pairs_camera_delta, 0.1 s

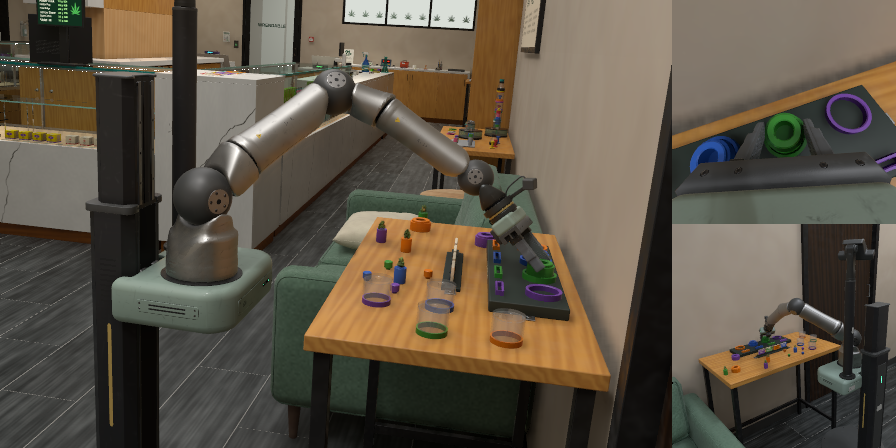R 431 79 1512, 59 80 -12, -45 20 -87, 54. Base. Camera 488, 6 -97 -25

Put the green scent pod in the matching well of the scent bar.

position x=+0 y=+8 z=+2 grip=-9 | base forward=+0 left=+0 turn_left=+0.0
